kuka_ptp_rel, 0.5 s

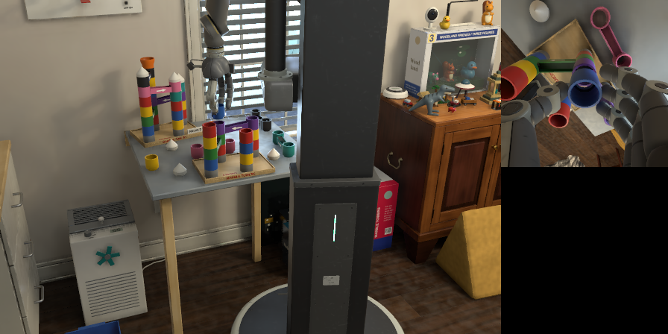R joints -60 39 -19 117 18 33 30, 404 327 947, 0 0 -100, 96 -28 0, 43, tips 0 -34 176, 30 29 178, 0 32 178, -30 30 178. Torso joints 892. Base. Camera -1356 247 1526, 91 -2 -42, -2 -100 -1

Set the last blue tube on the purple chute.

PTP_REL {A1 1.26, A2 2.46, A3 1.61, A4 -0.45, A5 1.82, A6 -2.56, A7 -0.28}
GRIP(39.1)
